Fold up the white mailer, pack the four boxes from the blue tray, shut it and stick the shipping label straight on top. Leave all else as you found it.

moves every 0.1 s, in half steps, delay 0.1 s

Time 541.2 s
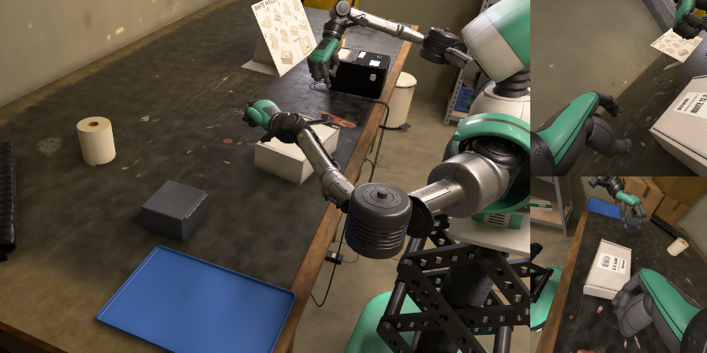C535 R558641576524597490428511432000t521544580i517548624m506544574r490540566l478538560e642612592 L505644509472582550540558429053t515487625i524420625m506419625r490460566l479461560e551613385

done
